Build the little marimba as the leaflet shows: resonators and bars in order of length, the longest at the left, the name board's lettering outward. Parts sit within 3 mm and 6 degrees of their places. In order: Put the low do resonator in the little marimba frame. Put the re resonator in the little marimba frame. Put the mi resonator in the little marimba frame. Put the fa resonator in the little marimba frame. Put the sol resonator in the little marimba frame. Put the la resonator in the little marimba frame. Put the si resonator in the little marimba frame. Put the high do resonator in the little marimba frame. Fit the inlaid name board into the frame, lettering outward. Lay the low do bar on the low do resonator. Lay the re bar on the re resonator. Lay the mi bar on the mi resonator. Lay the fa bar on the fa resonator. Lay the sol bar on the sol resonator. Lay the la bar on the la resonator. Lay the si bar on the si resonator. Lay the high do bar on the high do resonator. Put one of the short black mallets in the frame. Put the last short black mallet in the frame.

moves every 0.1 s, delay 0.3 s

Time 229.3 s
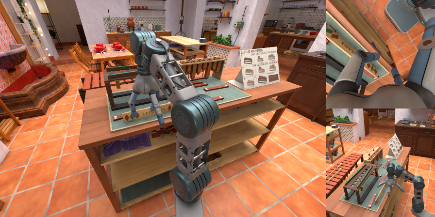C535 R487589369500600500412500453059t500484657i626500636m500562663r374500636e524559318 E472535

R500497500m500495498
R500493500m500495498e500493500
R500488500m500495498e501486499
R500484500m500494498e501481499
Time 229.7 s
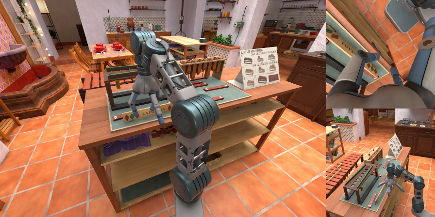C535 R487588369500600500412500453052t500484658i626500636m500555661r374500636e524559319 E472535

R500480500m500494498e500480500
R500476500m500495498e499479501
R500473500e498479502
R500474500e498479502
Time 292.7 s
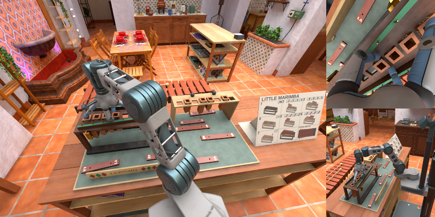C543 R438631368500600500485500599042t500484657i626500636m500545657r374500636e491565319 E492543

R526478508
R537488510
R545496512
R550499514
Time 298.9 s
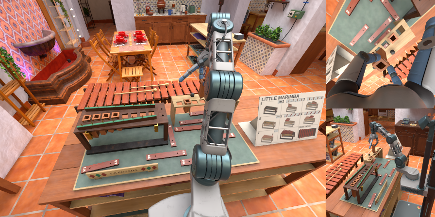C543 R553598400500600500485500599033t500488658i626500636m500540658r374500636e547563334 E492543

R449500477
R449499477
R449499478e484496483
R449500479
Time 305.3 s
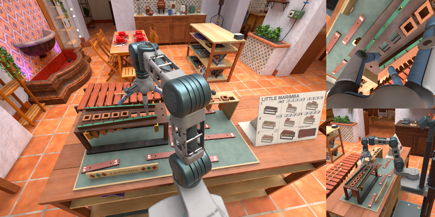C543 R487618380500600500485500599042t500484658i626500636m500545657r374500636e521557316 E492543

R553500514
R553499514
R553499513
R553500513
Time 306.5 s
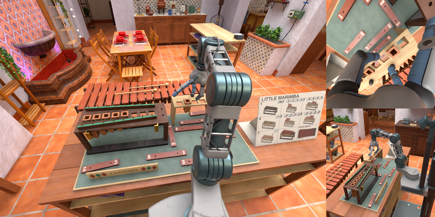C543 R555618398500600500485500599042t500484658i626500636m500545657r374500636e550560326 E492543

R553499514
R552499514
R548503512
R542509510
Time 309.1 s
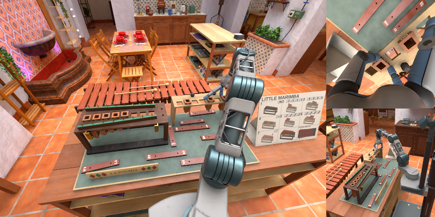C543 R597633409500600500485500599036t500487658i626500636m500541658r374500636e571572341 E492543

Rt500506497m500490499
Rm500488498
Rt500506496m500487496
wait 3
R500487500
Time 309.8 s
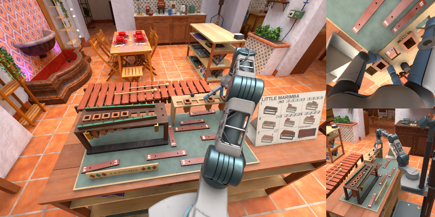C543 R597633409500600500485500599033t500488658i626500636m500540659r374500636e571571341 E492543

R500472500
R500461500
R499458500
R499457498502500499500
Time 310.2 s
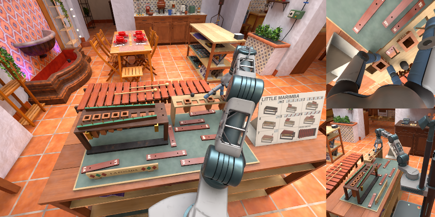C543 R597627409500600500485500599033t500487658i626500636m500539658r374500636e571572342 E492543

R497458495504500498500
R492462492504500498500
R485470491503500499500
R473483492500500501500
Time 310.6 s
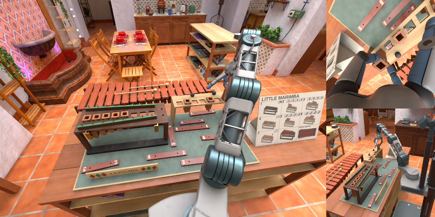C543 R596609408501600503485497599033t500487658i626500636m500539658r374500636e572575344 E492543

R462493491496500502500
R453498490495500502500
R449500488496500501500
R448499484
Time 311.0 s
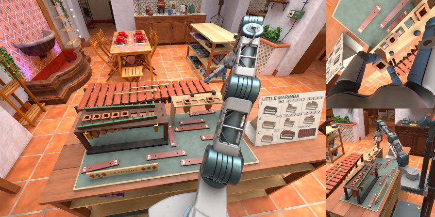C543 R586601404501600504485496599033t500487658i626500636m500539658r374500636e566570341 E492543

R449499483
R449500483
R449500483
R448499483
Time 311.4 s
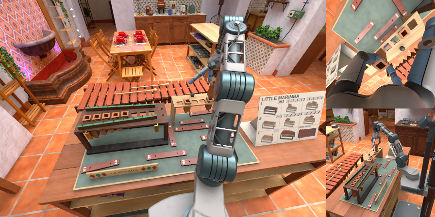C543 R567601399500600500486500599033t500487658i626500636m500539658r374500636e556564334 E492543

R448499484
R449500484
R449500484
R449500483
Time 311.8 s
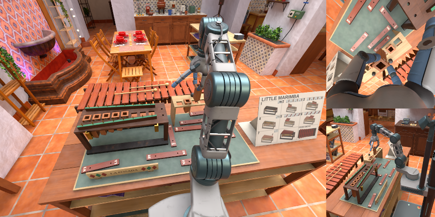C543 R542601391500600501486499599033t500487658i626500636m500539658r374500636e543558322 E492543

R448500484
R448500485
R448499486
R448500487
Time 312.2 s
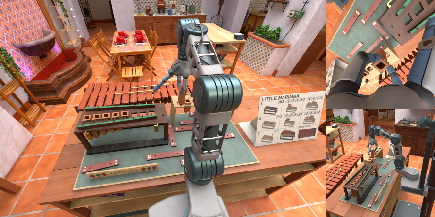C543 R520601384500600500486500599033t500487658i626500636m500539658r374500636e535557316 E492543

R448500489
R447501491
R446501492
R446501492
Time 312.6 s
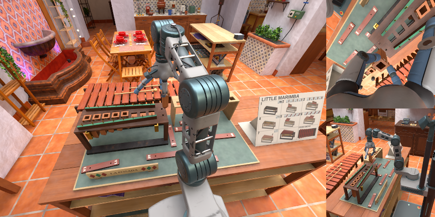C543 R498601378501600500486500599033t500487658i626500636m500539658r374500636e525557315 E492543

R448500492
R452500493
R458502494
R471508496
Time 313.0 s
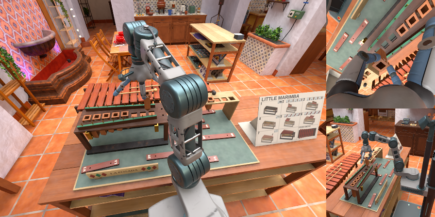C543 R475601374501600500486500599033t500487658i626500636m500539658r374500636e513559317 E492543

R483513497
R494509499
R499503500
R500500500
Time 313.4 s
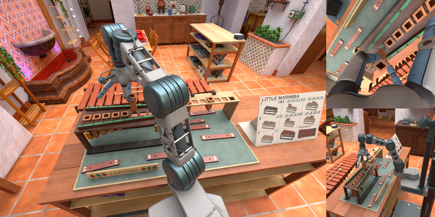C543 R462604372501600500486500599033t500487658i626500636m500539658r374500636e505561319 E492543

hold
hold
R501508502
R501516503
R501521502
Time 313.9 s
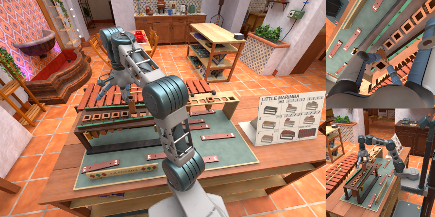C543 R461605372500600500485500599033t500487658i626500636m500539658r374500636e505560319 E492543

R501522500
R501527499
R500532500e507499500
R499533499
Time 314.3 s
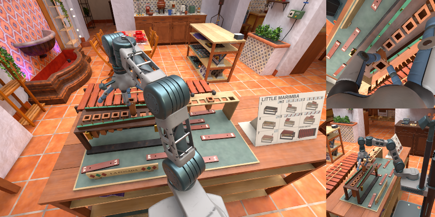C543 R461612373500600500485500599033t500487658i626500636m500539658r374500636e507560318 E492543

R500531499
R500523499
R500516499
R501508500
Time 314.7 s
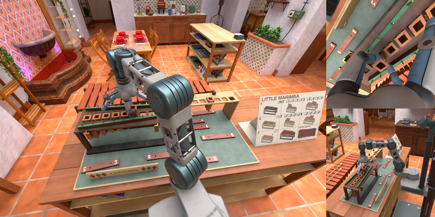C543 R461626373500600500485500599033t500487658i626500636m500539658r374500636e508560318 E492543

hold
R500499500
hold
hold
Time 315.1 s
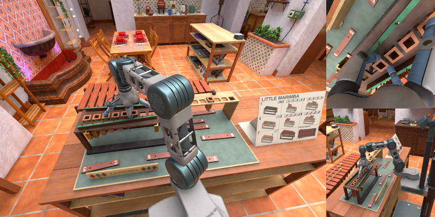C543 R461631373500600500485500599033t500487658i626500636m500539658r374500636e509560318 E492543

Rt500496500m500508500
Rt500494500m500511500
Rt500493500m500512500
Rm500504500
Rt500496502m500501500
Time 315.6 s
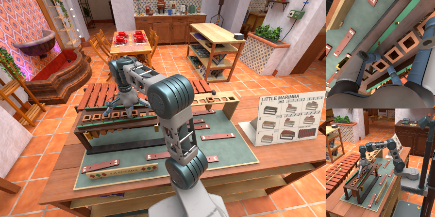C543 R461631373500600500485500599041t500485657i626500636m500544658r374500636e509560318 E492543

Rt500497504m500498501
Rt500498505m500497502
Rt500500504m500496501
Rt500501502m500498500
Rt500502499m500500499
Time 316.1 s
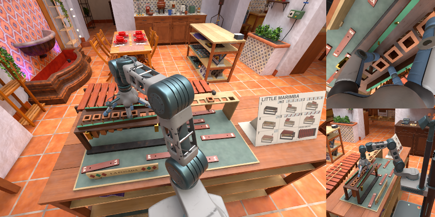C543 R461631373500600500485500599043t500483658i626500636m500545658r374500636e508560318 E492543

Rt500503496
Rt500498497
Rt500494497
Rt500494497
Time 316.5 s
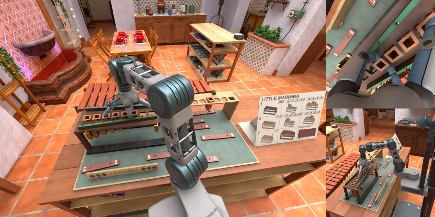C543 R461631373500600500485500599038t500486660i626500636m500543659r374500636e508560318 E492543

R500499500t500495499
R500489499t500497502
R501476500t500502504
R509470503t500505503m500501500
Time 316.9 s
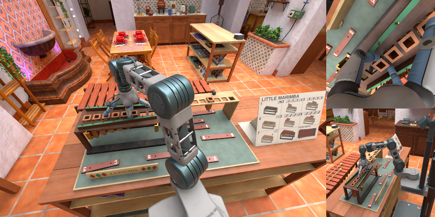C543 R461631373500600500485500599041t500483654i626500636m500543658r374500636e509560318 E492543

R518473506t500503502
R530482511t500501500
R539492514m500501499
R546499516m500501499
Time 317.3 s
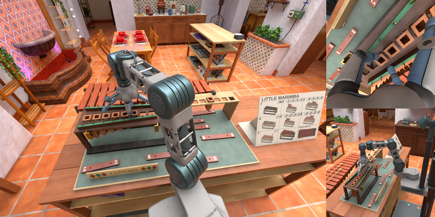C543 R464622373500600500485500599040t500485658i626500636m500544658r374500636e511559318 E492543

R549500517
R551500518
R552500518
R551500518
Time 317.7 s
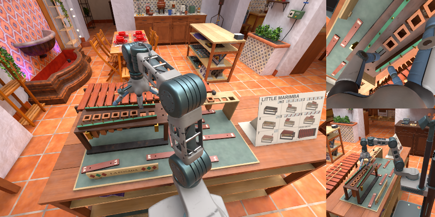C543 R481619379500600500485500599041t500485658i626500636m500544658r374500636e520558318 E492543

R551500518
R551500518
R551500518
R550500518
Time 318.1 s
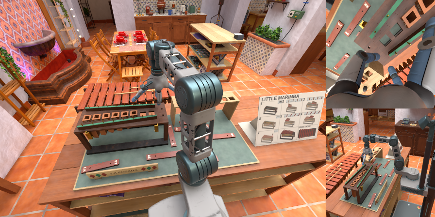C543 R502618387500600500485500599041t500485658i626500636m500545657r374500636e529558320 E492543

R549501518
R544506516
R536512513
R522519508
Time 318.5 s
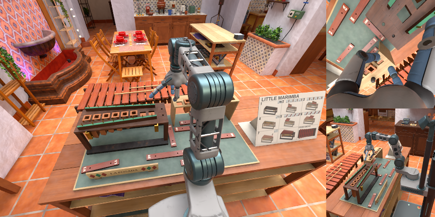C543 R524618395500600500485500599041t500485658i626500636m500545657r374500636e537559325 E492543

R511522503
R503515501
R500505500
hold
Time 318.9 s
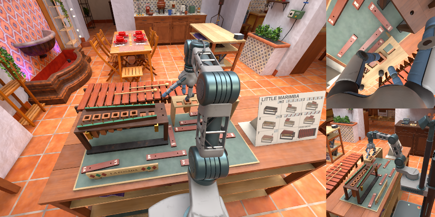C543 R537625400500600500485500599041t500485658i626500636m500545657r374500636e542560328 E492543

hold
R500507500
R500513500
R500514500
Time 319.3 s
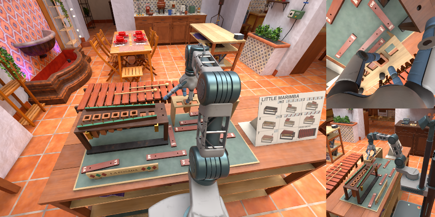C543 R537627400500600500485500599041t500485658i626500636m500545657r374500636e542560328 E492543

R500512500
R500507500
hold
hold
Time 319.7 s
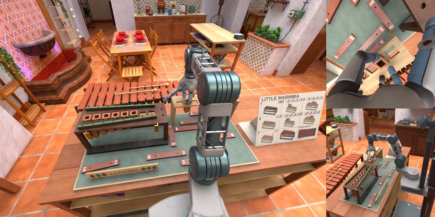C543 R537632400500600500485500599041t500485658i626500636m500545657r374500636e542560328 E492543

Rt500504500m500494500
hold
hold
Rt500502499m500495500
Rt500503498m500493500
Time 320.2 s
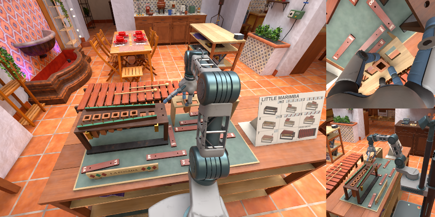C543 R537633400500600500485500599037t500487658i626500636m500542657r374500636e542560328 E492543

Rt500504497m500491499
Rt500505497m500489498
Rt500506497m500488497
Rt500507496m500489496
hold
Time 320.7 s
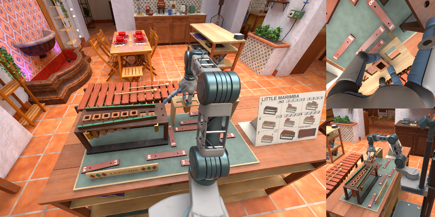C543 R537633400500600500485500599034t500487658i626500636m500540659r374500636e542560328 E492543

hold
R500487500
R500473500
R500463500
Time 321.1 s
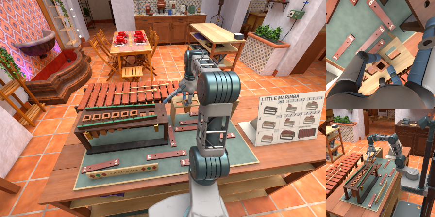C543 R537633400500600500485500599033t500488657i626500636m500540658r374500636e542560328 E492543

R500460500
R500459500
R499460499
R492466495
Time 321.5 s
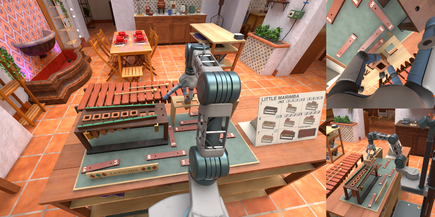C543 R537621400500600500485500599033t500488657i626500636m500540658r374500636e542560328 E492543

R484475489
R473486482
R466495477
R460500474
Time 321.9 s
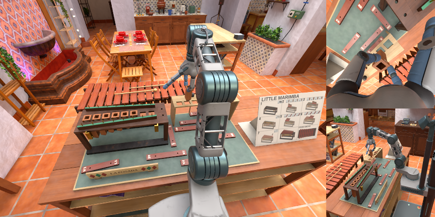C543 R535606398500600501485499599033t500488657i626500636m500540658r374500636e539560328 E492543

R456500473
R454500473
R453500476
R452500481
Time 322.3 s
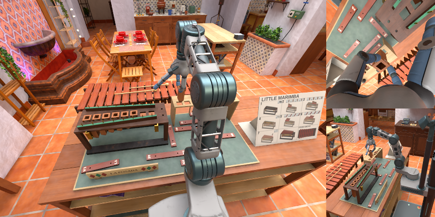C543 R520604389500600501486500599033t500488657i626500636m500540658r374500636e534557319 E492543

R450500485
R449501488
R449501491
R453501493
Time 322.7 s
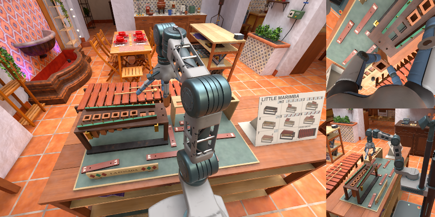C543 R500604379500600500486500599033t500488657i626500636m500540658r374500636e526557314 E492543

R459502494
R472507496
R484512498
R494510499
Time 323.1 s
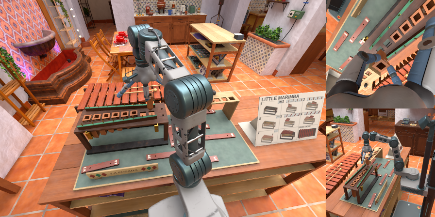C543 R480604375501600500485500599033t500488657i626500636m500540658r374500636e516558316 E492543

hold
hold
hold
hold
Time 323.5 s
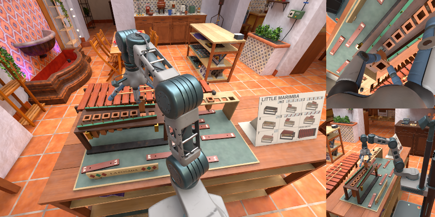C543 R473608374500600500485500599033t500488657i626500636m500540658r374500636e514558316 E492543

R501509502
R501519504
R501524503
R500526500
